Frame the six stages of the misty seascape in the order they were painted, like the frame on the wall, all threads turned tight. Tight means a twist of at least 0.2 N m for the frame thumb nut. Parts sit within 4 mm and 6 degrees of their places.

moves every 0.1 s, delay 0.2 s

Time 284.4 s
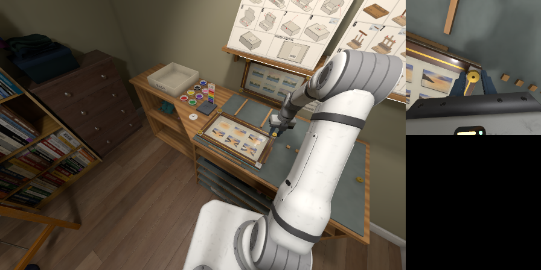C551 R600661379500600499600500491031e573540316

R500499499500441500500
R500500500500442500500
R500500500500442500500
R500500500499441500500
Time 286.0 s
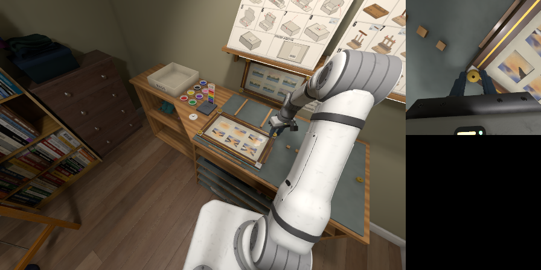C551 R600661379501600499404501474031e573540316

R500500500500441500500
R500499500500442500500
R500499500499442500500
R500500500499441500500
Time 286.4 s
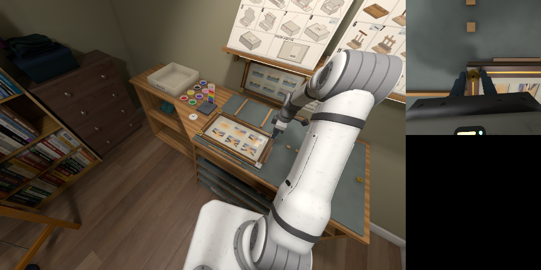C551 R600661379501600500459500409031e573540316

R500500500500441500500
R500500499500442500500
R500500499500446500484
R500500500500466501500
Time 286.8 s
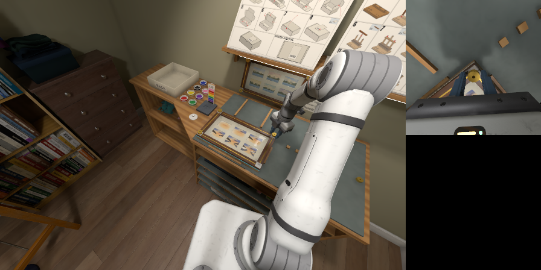C551 R600661379501600499545499411031e573540316

R500499500500488500500
hold
R500500500500500500500
hold
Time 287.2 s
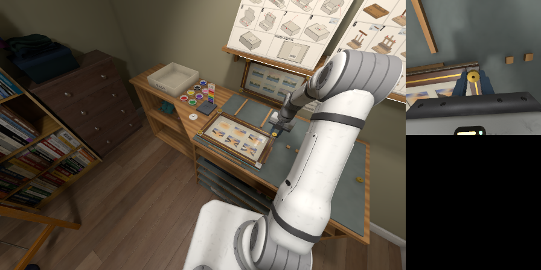C551 R600661378501600499577499437025e573540316

R500500500500504500500
R500500500500525500500
R500500500500547500500
R500500500500556500500
R500500500500558500500
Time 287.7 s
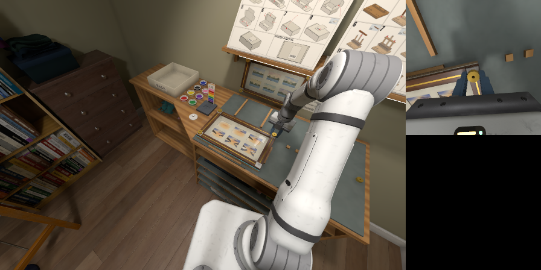C551 R600661379501600499566499425024e573540316

R500500500500559500500
R500500500500559500500
R500500500500559499500
R500500500500558499500
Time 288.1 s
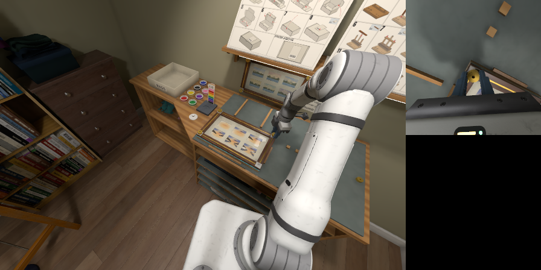C551 R600661378500600499486499401024e573540316

R500500500500558500500
R500500500501559500500
R500500500501559499500
R500500500500559500500
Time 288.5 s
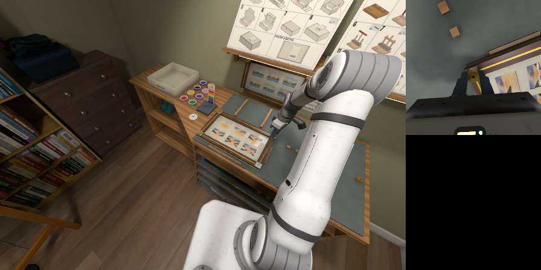C551 R600661378500600499414500448024e573540316

R500500500500558500500
R500500500500558500500
R500500500500559500500
R500500500500559499500
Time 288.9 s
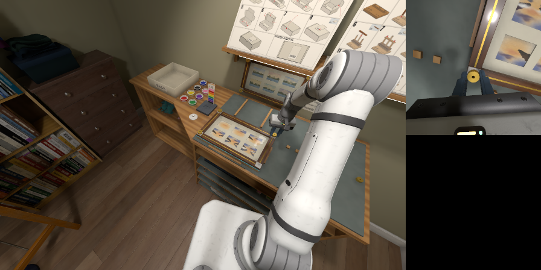C551 R600661378500600499406500534024e573540316

R500500500500559499500
R500500500500558500500
R500500500500558500500
R500500500500559500500
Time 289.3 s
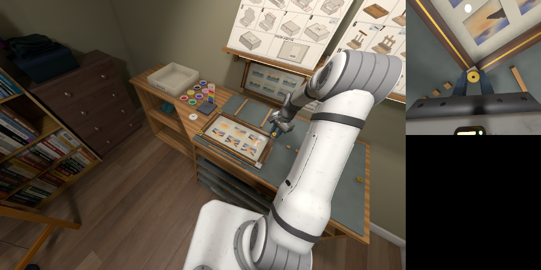C551 R600661378501600499467501594024e573540316

R500500500500559500500
R500500500500558500500
R500500500500558500500
R500500500500559499500
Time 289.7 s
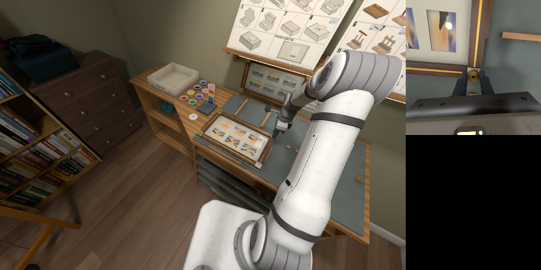C551 R600661378500600499552500585024e573540316

R500500500500559499500
R500500500500554500500
R500500500500534500500
hold
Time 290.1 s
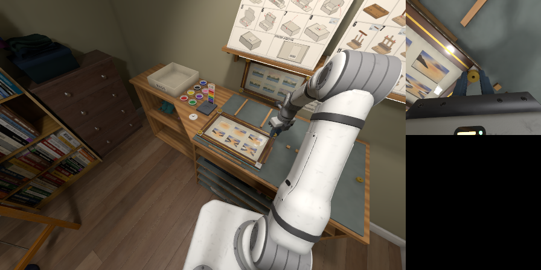C551 R600661379500600499599500514024e573540316

R500500500500502500500
hold
R500500500500500500510
R500500500500500500507
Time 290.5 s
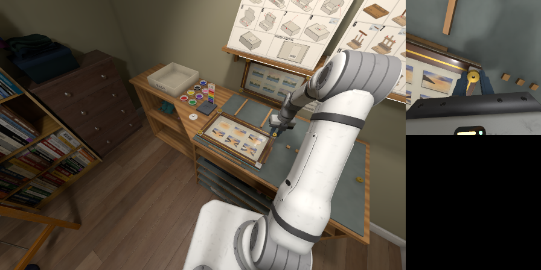C551 R600661379500600499599500483024e573540316

hold
hold
R500499500500496500500
R500499500500475500500
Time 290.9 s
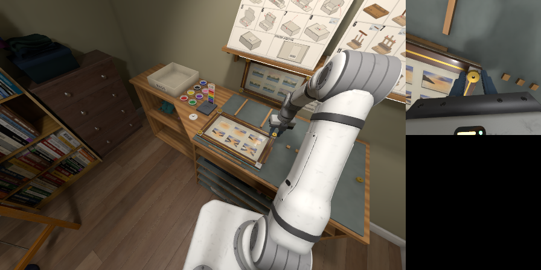C551 R600661379500600499599500483031e573540316

R500499500500453500500
R500500499500444500500
R500500499500442500500
R500500500500442500500
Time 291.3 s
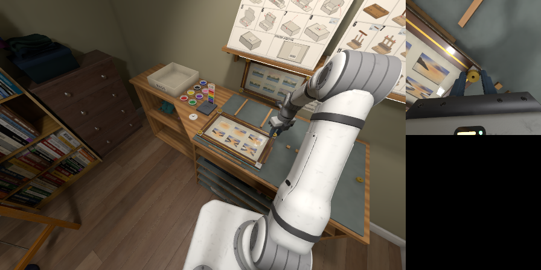C551 R600661379500600499595500530031e573540316

R500500500500441500500
R500500500500441501500
R500499500500442501500
R500500500500442500500
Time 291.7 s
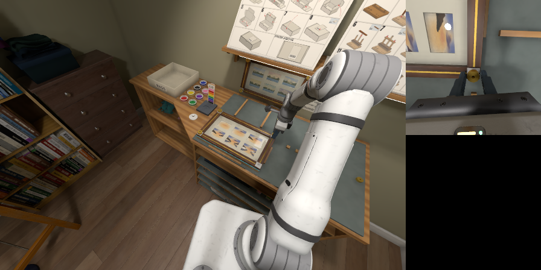C551 R600661378501600499537500593031e573540316

R500500500500441500500
R500500499500441500500
R500500499500442500500
R500499500500442500500
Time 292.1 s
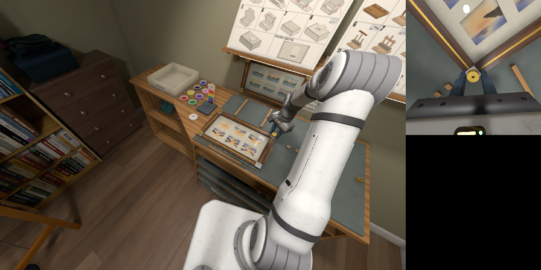C551 R600661379500600500451501587031e573540316

R500499500499441500500
R500500500499441500500
R500500500500442500500
R500500500500442500500
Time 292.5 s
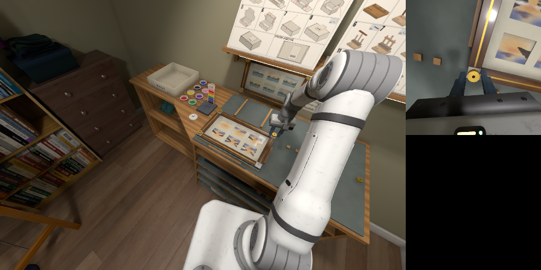C551 R600661378500600499402501518031e573540316

R500500500500441500500
R500500500500441500500
R500500500500442500500
R500499499500442500500
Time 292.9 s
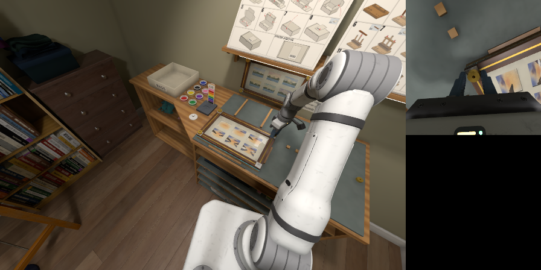C551 R600661379501600499424500435031e573540316

R500499500500441500500
R500500500500441500500
R500500500500442500500
R500500500500442500500
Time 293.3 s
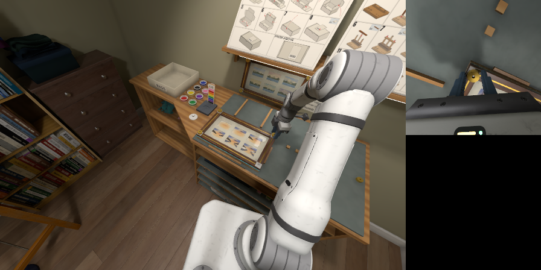C551 R600661379501600500503500400031e573540316

R500499500500446500485
R500500500500466500500
R500500500500488500500
hold
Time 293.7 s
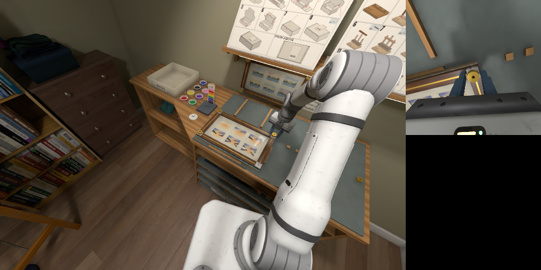C551 R600661379501600500574499433031e573540316

hold
hold
R500500499500504500500
R500500499500524500500
R500500499500546500500
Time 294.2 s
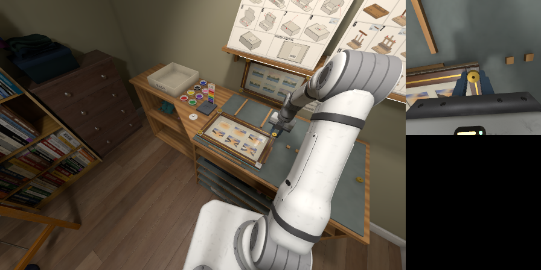C551 R600661379501600500577499436024e573540316

R500500499500557500500
R499500500500559500500
R499500500500558500500
R499500500500558500500
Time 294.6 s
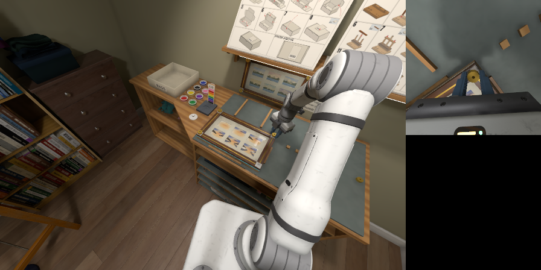C551 R600661378501600499529499404024e573540316

R499500500500559500500
R499500500500559500500
R500500500500558500500
R500500500500558500500
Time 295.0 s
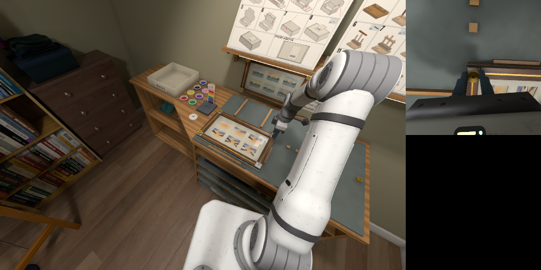C551 R600661378500600499445500417024e573540316

R500500501500559499500
R500500501500559499500
R500500501500559499500
R500500501501559499500
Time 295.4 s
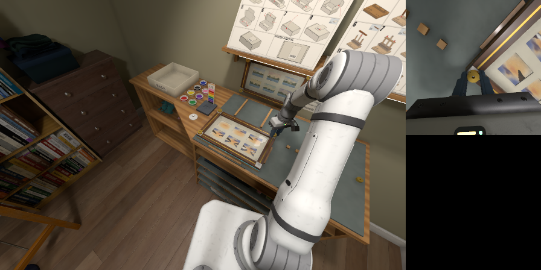C551 R600661378500600499400500490024e573540316

R500500501501558499500
R501500501501558500500
R501500500500559500500
R501500500500559500500
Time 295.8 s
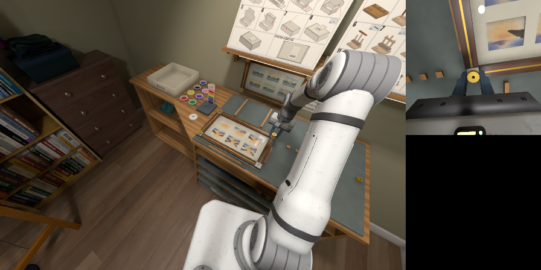C551 R600661378501600499430501571024e573540316

R501500500500558500500
R501500500500558499500
R501500500500559499500
R501500500500559500500
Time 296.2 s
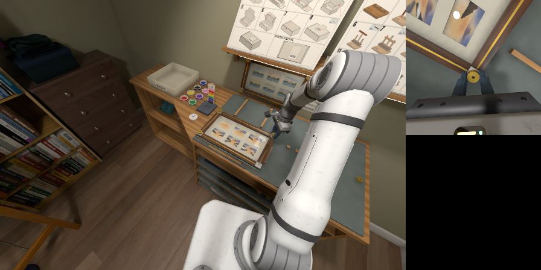C551 R600661378500600499510501599024e573540316

R501500500501559500500
R501500499500559499500
R501500499500558499500
R500500499500554499500
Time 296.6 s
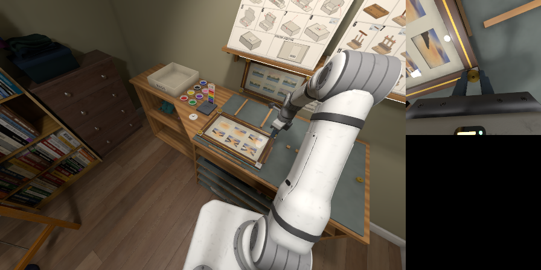C551 R600661379500600499584500555024e573540316

R500499499500534499500
R500499499500512500500
R500499499500502500500
hold
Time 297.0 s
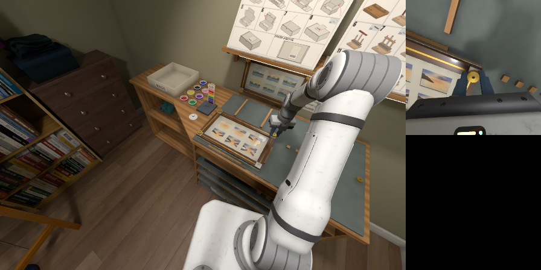C551 R600661379500600499599500485024e573540316

R500499499500500500510
R500499499500500500507
hold
hold
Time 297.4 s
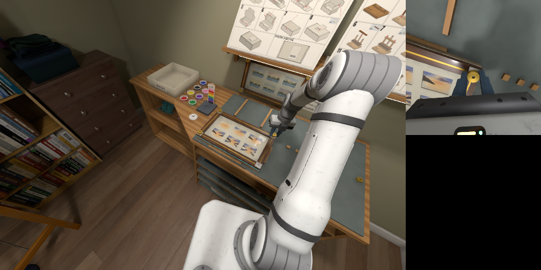C551 R600661378500600499599500483026e573540316

R500500500500495500500
R500500500500475500500
R500500500500454500500
R500500500500444500500
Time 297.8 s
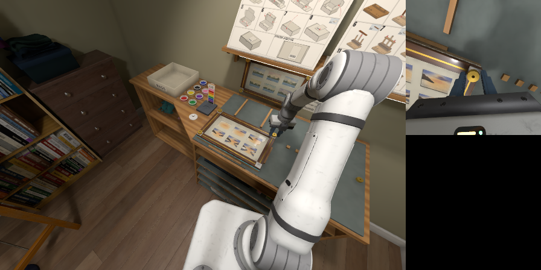C551 R600661378500600499600500491031e573540316

R500500500500441500500
R500500500500441500500
R500500500500442500500
R500500500500442500500
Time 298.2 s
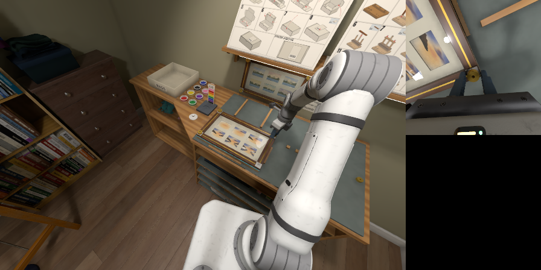C551 R600661378501600500573500568031e573540316

R500499500500441500500
R500499500499441500500
R500500500499442500500
R500500500500442500500
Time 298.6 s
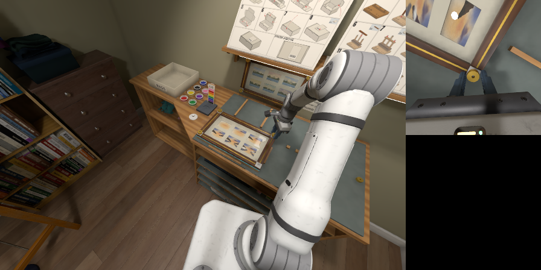C551 R600661379501600500494500600031e573540316

R500500499500441500500
R500500499500441500500
R500500500499442500500
R500499500499442500500
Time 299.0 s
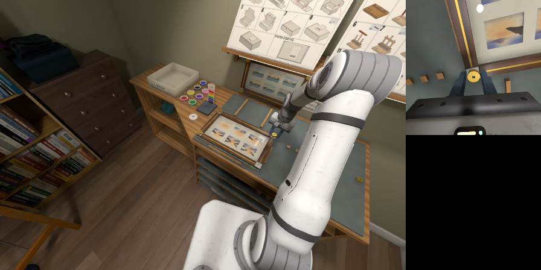C551 R600661378501600500419501558031e573540316

R499499500500441500500
R500500500500441501500
R500500500500442500500
R500500500500442500500
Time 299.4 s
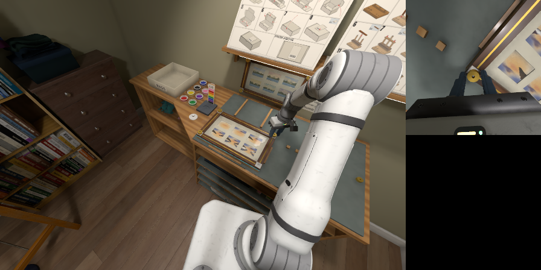C551 R600661378501600500404501474031e573540316

R499499500500441500500
R500500500500441500500
R500500500500442500500
R500500499500442500500
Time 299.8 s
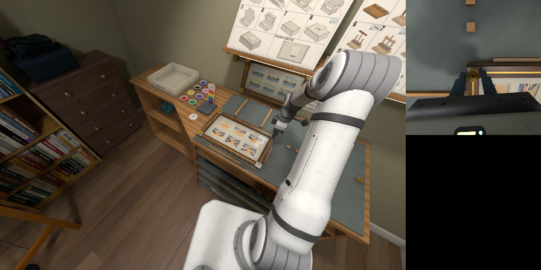C551 R600661379500600500459500409031e573540316

R500500499500441500500
R500500500500441500500
R500499500500446500484
R500499500500466500500
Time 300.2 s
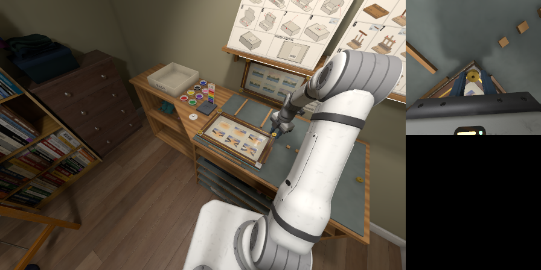C551 R600661378500600500545499411031e573540316

hold
hold
R500500500500504500500
R500500500500525500500
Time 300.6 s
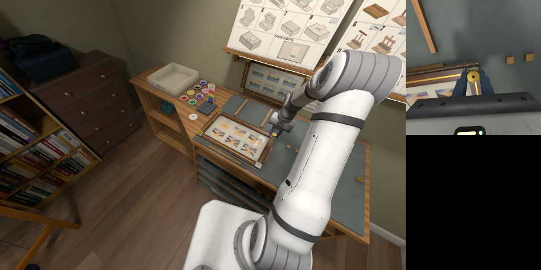C551 R600661378500600500577499436024e573540316

R500500500500547500500
R500500500500556500500
R500500500500558500500
R500500500500559500500
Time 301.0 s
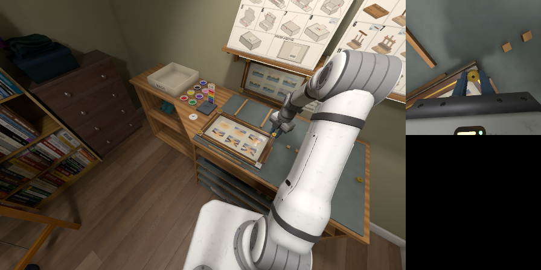C551 R600661378500600499540499408024e573540316

R500500500500559500500
R500500500500558500500
R500500500500558500500
R500500500500559500500
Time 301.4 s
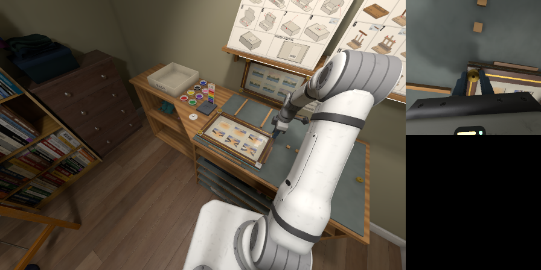C551 R600661378500600499454500411024e573540316

R500500500500559499500
R500500500500558499500
R500500500500558500500
R500500500500559500500
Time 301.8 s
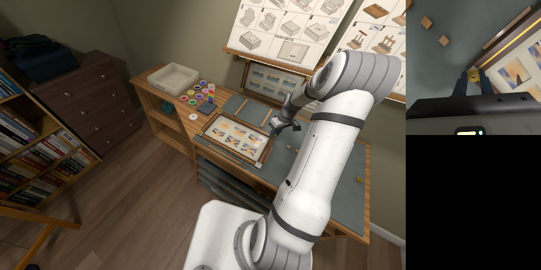C551 R600661378501600499402500479024e573540316

R500500500500559500500
R500500500500559500500
R500500500500559499500
R500500500500558499500
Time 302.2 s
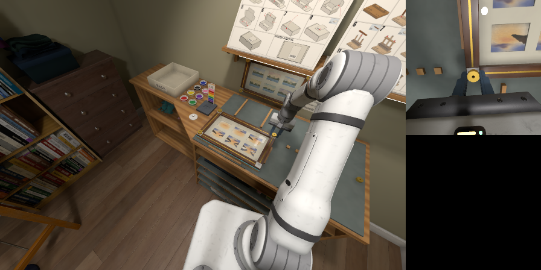C551 R600661379500600499422501563024e573540316

R500500500500558500500
R500500500500559500500
R500500500500559500500
R500500500500558499500
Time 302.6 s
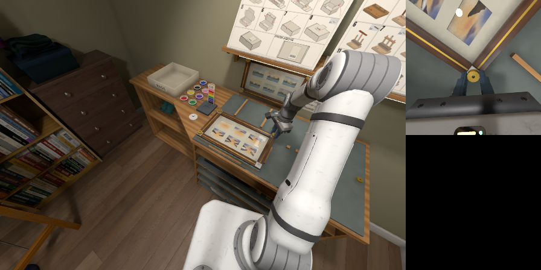C551 R600661378500600499499501600024e573540316

R500500500500558499500
R500500500501559500500
R500500500501559500500
R500500500500558499500
